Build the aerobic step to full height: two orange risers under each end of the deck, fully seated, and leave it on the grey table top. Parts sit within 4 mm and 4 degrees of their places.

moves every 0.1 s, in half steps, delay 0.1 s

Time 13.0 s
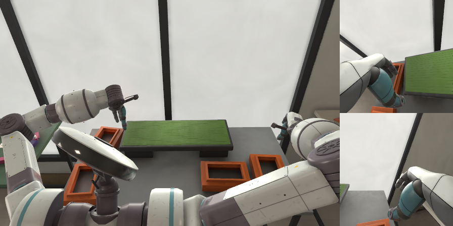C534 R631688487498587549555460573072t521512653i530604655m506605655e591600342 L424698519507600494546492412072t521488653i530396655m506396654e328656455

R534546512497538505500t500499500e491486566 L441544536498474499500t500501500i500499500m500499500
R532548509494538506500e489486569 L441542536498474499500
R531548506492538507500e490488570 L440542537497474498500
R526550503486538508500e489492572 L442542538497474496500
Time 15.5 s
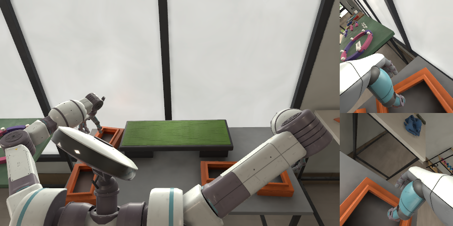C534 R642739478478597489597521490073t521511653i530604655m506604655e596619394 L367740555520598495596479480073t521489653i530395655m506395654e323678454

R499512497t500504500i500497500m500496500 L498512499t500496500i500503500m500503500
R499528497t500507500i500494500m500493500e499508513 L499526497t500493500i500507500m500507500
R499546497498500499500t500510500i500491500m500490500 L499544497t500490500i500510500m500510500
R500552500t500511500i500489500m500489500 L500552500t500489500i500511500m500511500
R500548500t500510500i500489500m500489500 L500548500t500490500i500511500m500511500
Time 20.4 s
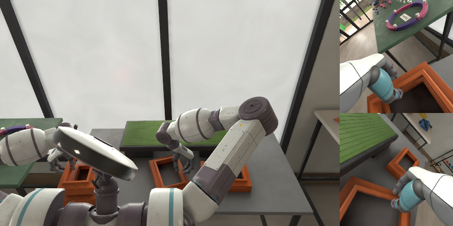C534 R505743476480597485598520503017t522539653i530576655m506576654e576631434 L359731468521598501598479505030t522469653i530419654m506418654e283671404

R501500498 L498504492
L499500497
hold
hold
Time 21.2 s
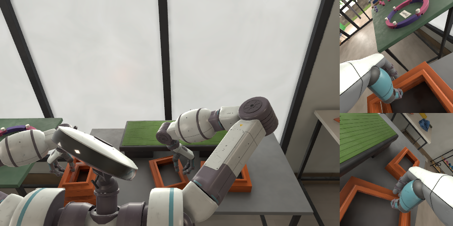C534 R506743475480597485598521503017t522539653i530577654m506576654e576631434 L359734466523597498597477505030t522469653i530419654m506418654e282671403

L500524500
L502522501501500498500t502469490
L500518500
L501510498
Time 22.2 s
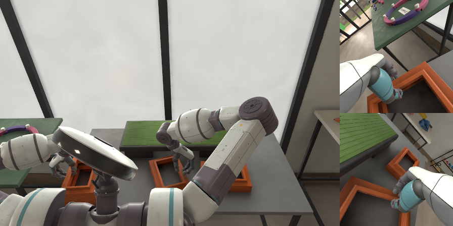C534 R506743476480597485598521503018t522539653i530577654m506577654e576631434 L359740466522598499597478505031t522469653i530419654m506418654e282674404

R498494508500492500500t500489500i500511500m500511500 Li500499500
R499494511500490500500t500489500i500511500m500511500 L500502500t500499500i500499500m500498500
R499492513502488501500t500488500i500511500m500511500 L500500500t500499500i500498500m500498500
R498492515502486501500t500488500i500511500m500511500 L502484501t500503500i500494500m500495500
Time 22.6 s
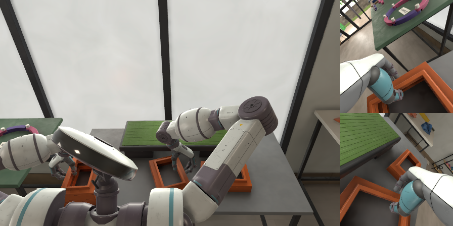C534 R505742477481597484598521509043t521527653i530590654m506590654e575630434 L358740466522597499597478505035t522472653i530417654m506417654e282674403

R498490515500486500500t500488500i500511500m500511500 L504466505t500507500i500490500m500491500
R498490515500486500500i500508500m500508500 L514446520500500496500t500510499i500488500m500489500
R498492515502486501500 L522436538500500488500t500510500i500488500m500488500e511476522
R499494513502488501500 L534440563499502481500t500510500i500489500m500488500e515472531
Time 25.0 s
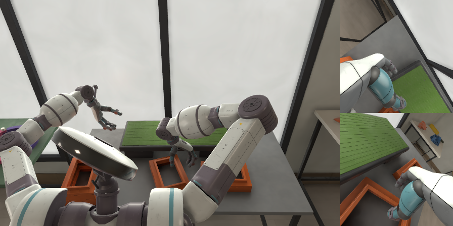C534 R505739483484597481594521526073t521512654i530604654m506605654e575628433 L409716551588547498547412500086t522495653i530389655m506389654e320678451

hold
R500514500t500503500i500498500m500498500
R500530500t500507500i500495500m500495500e500522512
R500546500t500510500i500491500m500492500e511554518
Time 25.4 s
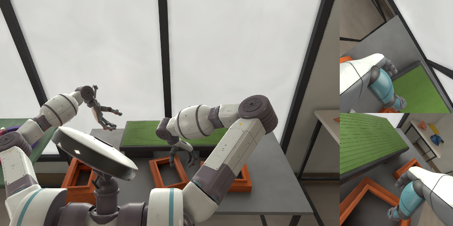C534 R505739483484597481594521526072t521512653i530604654m506604654e575629434 L409716551588547499547412499086t522495653i530389655m506389654e319678451

R500552500t500511500i500489500m500490500e516560516
R500548500t500510500i500489500m500489500
R500532500t500510500i500489500m500488500 L500500500
R500516500t500509500i500489500m500488500
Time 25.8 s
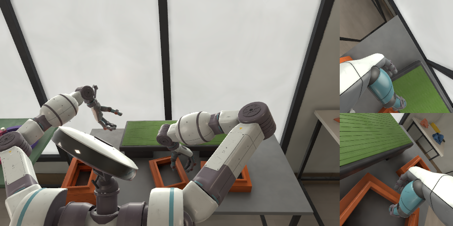C534 R505749483484597481594521526049t521524654i530592655m506593654e576638437 L409716551588547499547412499086t522495653i530389655m506389654e319678451

Rt500510500i500489500m500489500
Rt500507500i500499500m500499500
Rt501508498i500497499m500499499
Rt502520493i500490496m500496497
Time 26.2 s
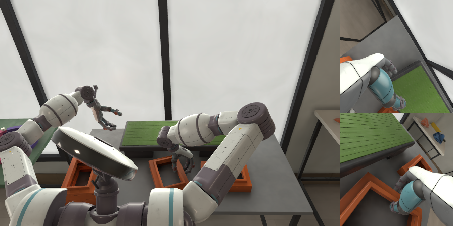C534 R505751483484597481594521526034t521530654i530584655m506584655e576639438 L408716551588547499547412499086t522495653i530389655m506389654e319678451

R500498500t503530489i499480494m500490496
R500488500
R499474497500502500500t503531490i499479494m501488497
R501468487500512500500
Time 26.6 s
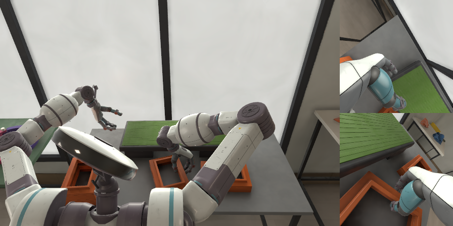C534 R505750483484597481595520526031t522533653i529584654m505584654e576639438 L409716551588547499547412499086t522495653i530389655m506389654e319678451

R502472476501522503500t502530490
R505484471501526503500
R505496471499526502500e519508487
R504502477498520503500e511512492
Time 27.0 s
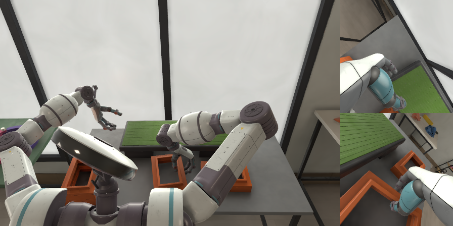C534 R506746478482597485597520511030t522532653i529583654m506583654e578636435 L408716551588547499547412499086t522495653i530389655m506389654e319678451

R502502485498514503500e507510495
R500500491e502500497
R499498497499502502500e504504497
R500498500e501502498
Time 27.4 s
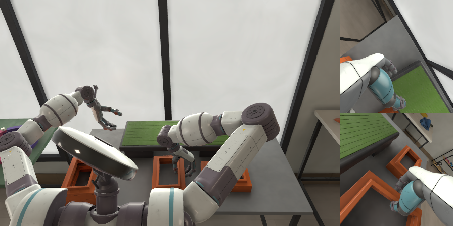C534 R506747475480597486598521503030t523532653i529583654m506583654e579638434 L408716551588547499547412499086t522495653i530389655m506389654e319678451

hold
hold
R500502500498498503500t501531490m500490496
R501506498498496503500
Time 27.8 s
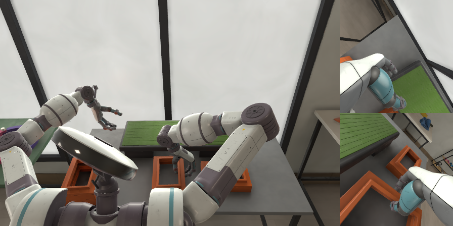C534 R506747475480597486598521503030t523532653i529583654m506583654e579638434 L408716551588547499547412499086t522495653i530389655m506389654e319678451

R503512499498494503500
R503516499
R502516501501498503500
R500512500501498503500
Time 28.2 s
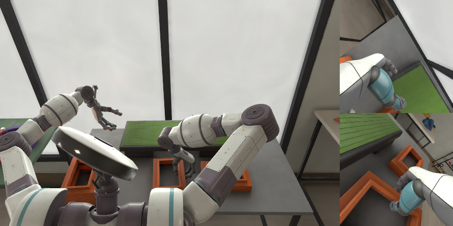C534 R506750475479596484597522505030t522532653i529583654m506583654e579639435 L408716551588547499547412499086t522495653i530389655m506389654e319678451

R500506500
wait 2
Rt500531490
R500502500500500500500t500524493i500485496m500493498
R501502498t500508498i500495499m500497499
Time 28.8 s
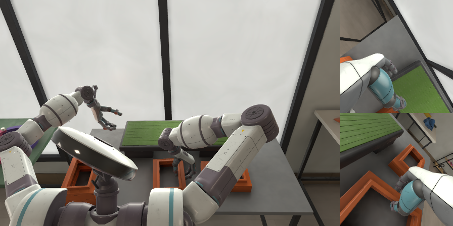C534 R506751475479596484597522506030t522532653i529583654m506583654e579640435 L408716551588547499547412499086t522495653i530389655m506389654e319678451

R503502499t501500500i500501500m500501500
Rt500499500
Ri500501500m500501500
Rt500501500i500501500m500501500
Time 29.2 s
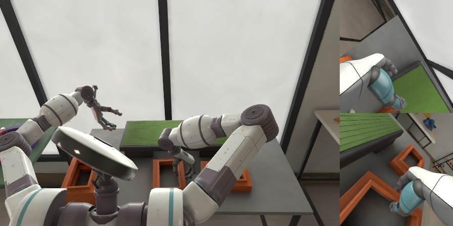C534 R506752475479597484597522506034t522529653i529584654m505584654e579640435 L408716551588547499547412499086t522495653i530389655m506389654e319678451

R500500500t500499500i500503500m500503500
R500486500t500494500i500508500m500507500
R502470501500498500500t500490499i500510500m500510500
R513454505501488498500t499489499i500511500m500511500e515482477
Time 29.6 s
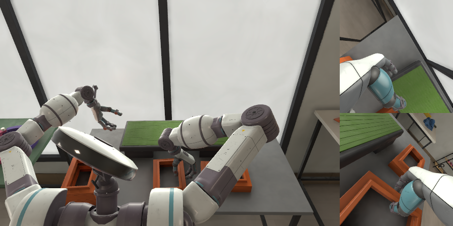C534 R507751475479596484597522506039t522528653i529587654m505587654e579640435 L408716551588547499547412499086t522495653i530389655m506389654e319678451

R529450509502478497500t499490500i500511500m500511500e527484465
R541458514504470497500t500490500i501511500m500511500
R547472515504464497500i501507500
R548484516505462496500t500496500
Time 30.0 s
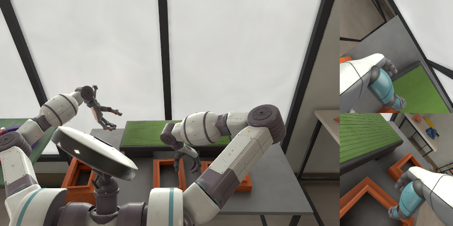C534 R512742477483597483596520520066t521515653i529602654m505601654e584636428 L408716551588547499547412499086t522495653i530389655m506389654e319678451

R548490516505464496500
R548494516505464496500
R549496514505464496500
R551496515505462496500
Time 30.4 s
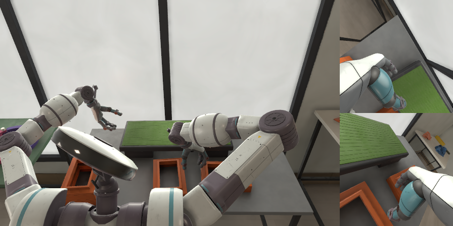C534 R522739480490598482588517545074t521511653i530605654m505605654e591636419 L408716551588547499547412499086t522495653i530389655m506389654e319678451

R549494514505462496500e543526444
R549494514506464497500e543528439
R549496514506464497500e542530437
R549496514506464497500
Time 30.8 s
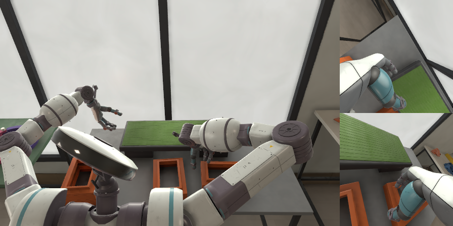C534 R533738483498599483573513567074t521511653i530605654m505605654e600641407 L408716551588547499547412499086t522495653i530389655m506389654e319678451

R549496514505464496500
R549496514505464496500
R548496516506464497500
R549496514506464497500
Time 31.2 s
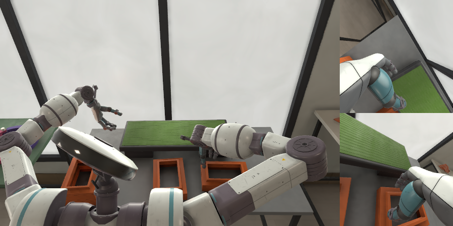C534 R544737486505599487553509584074t521511653i530605654m505605654e608647394 L408716551588547499547412499086t522495653i530389655m506389654e319678451

R549496514506462497500
R549498514505462496500
R549500514505464496500
R546502512504468497500
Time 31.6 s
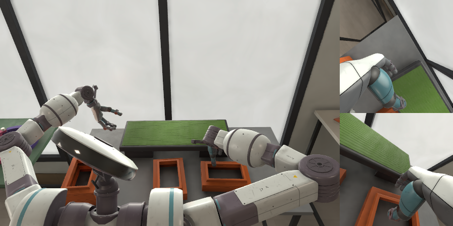C534 R554736490511599492528504596074t521511653i530605654m505605654e613656381 L408716551588547499547412499086t522495653i530389655m506389654e319678451

R542506512505470498500
R530512508503478499500
R520516505503486499500
R510512503
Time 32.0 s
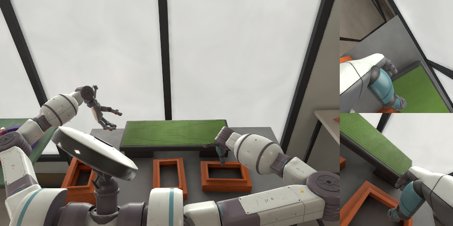C534 R563738492514599497508502600074t521511653i530605654m505605654e616664372 L408716551588547499547412499086t522495653i530389655m506389654e319678451

hold
hold
hold
R500512500t500505500i500496500m500497500
R500526500t500509500i500493500m500493500
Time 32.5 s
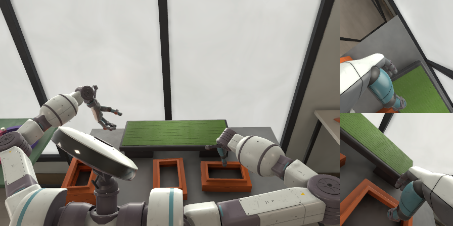C534 R564739493514599499505501600074t521511653i530605654m505605654e617666371 L408716551588547499547412499086t522495653i530389655m506389654e319678451

R503544499t500512500i500490500m500490500
R503552499t500512500i500489500m500489500
R501548498t500510500i500488500m500489500
R499532502t500509500i500488500m500489500
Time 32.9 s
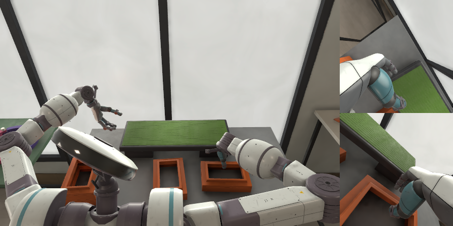C534 R564747492514599498505501600053t521522653i530595655m505595654e616666372 L408716551588547499547412499086t522495653i530389655m506389654e319678451

R500516500t500508500i500489500m500489500
R500506500t500509500i500489500m500489500
Rt500509500i499500500m500499500
Rt501509498i499494498m501498499
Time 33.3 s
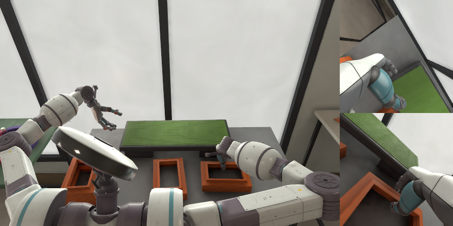C534 R564751493514599499505501600032t521531653i530582655m505583655e616665374 L408716551588547499547412499086t522495653i530389655m506389654e319678451

Rt502522493i499487495m501495497
R500500500t503529490i500478493m501489496
R500484500t503529490i500480493
R500464500t503531490i500477493m500488496
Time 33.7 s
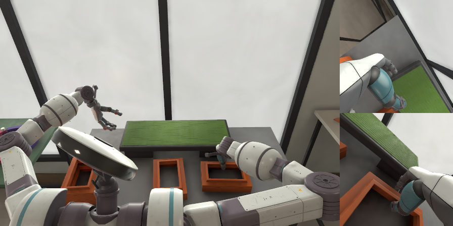C534 R564751492514599498505501600030t522533653i530582654m506583654e616665373 L408716551588547499547412499086t522495653i530389655m506389654e319678451

R496434500500502500500
R488412498497508501500i499479493
R472402493497520501500i499480494e495472513
R456412489497530501500e489454533
